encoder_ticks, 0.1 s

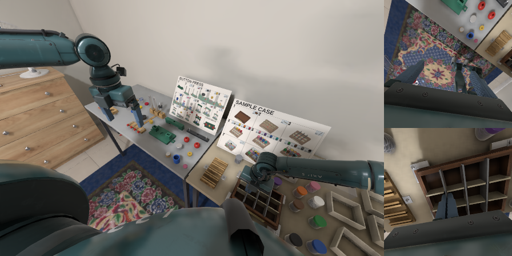R joints 79 34 -118 99 -107 58 -88, 404 -155 817, 0 0 -100, -34 -94 0, 2. L joints -26 114 32 117 111 -83 38, 373 338 1128, 0 0 -100, 0 -100 0, 110. Torso joints 472. Base. Head 16 43. Camera 109 23 1406, 71 20 -68, 28 -96 0
2947,2438,703,3178,835,2713,1045,2,1753,3350,2409,3381,3313,1101,2480,110,472,0,0,2048,2231,2534

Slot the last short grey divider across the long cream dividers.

2947,2436,703,3179,835,2714,1047,42,1753,3350,2409,3381,3313,1101,2480,110,472,0,0,2048,2231,2534
